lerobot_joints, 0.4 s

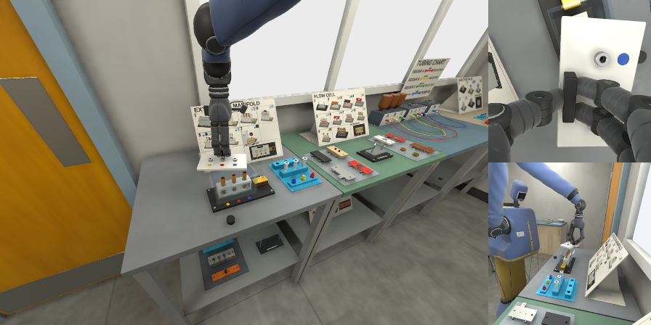R joints 145 8 -128 106 -47 49 8, 654 58 1080, -7 0 -100, -100 1 7, 6, tips 0 -15 175, 15 13 178, -15 14 178. Torso joints 542. Base. Head -1 34. Camera 144 -5 1376, 82 -2 -57, -2 -100 0
{"j1.pos": 144.8, "j2.pos": 8.3, "j3.pos": -128.3, "j4.pos": 106.4, "j5.pos": -46.7, "j6.pos": 48.6, "j7.pos": 7.8, "grip.pos": 4, "thumb_x.pos": 0.0, "thumb_y.pos": -15.4, "thumb_z.pos": 175.5, "index_x.pos": 15.2, "index_y.pos": 13.5, "index_z.pos": 177.7, "middle_x.pos": -15.2, "middle_y.pos": 13.7, "middle_z.pos": 177.6, "t1.pos": 542.1, "forward.pos": 0.0, "left.pos": 0.0, "turn_left.pos": 0.0, "pan.pos": -1.3, "tilt.pos": 34.3}

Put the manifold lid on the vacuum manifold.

{"j1.pos": 144.2, "j2.pos": 9.4, "j3.pos": -129.0, "j4.pos": 108.9, "j5.pos": -47.4, "j6.pos": 46.7, "j7.pos": -11.7, "grip.pos": 0, "thumb_x.pos": 0.0, "thumb_y.pos": 9.6, "thumb_z.pos": 162.5, "index_x.pos": 15.2, "index_y.pos": -7.6, "index_z.pos": 167.7, "middle_x.pos": -15.2, "middle_y.pos": -7.4, "middle_z.pos": 167.6, "t1.pos": 543.0, "forward.pos": 0.0, "left.pos": 0.1, "turn_left.pos": 0.0, "pan.pos": -1.2, "tilt.pos": 34.3}
